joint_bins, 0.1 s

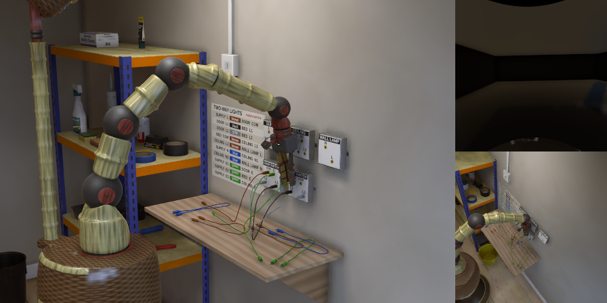R joints 32 18 20 77 2 53 -13, 626 -354 218, 18 -7 -98, -33 -94 1, 16. Torso joints 199. Base. Camera -1267 -1382 854, 80 55 -24, 57 -82 0

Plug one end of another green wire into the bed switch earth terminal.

128 128 128 128 128 128 128 40 128 128 128 128
